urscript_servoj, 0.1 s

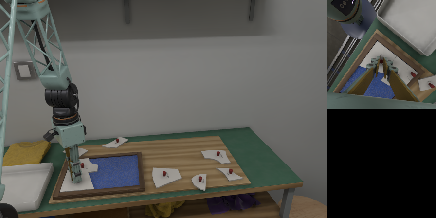R joints 15 21 142 0 17 46, 469 -122 52, 0 0 -100, 88 48 0, 13. Torso joints 12. Base. Camera -423 -347 691, 91 -13 -39, -15 -99 -1
servoj([0.2694, 0.3744, 2.4784, -0.0028, 0.2924, 0.8054])
rq_move(236)
set_torso([0.012])
set_base([0.000, 0.000, 0.0000])

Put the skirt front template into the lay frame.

servoj([0.2679, 0.3760, 2.4802, -0.0026, 0.2892, 0.8070])
rq_move(211)
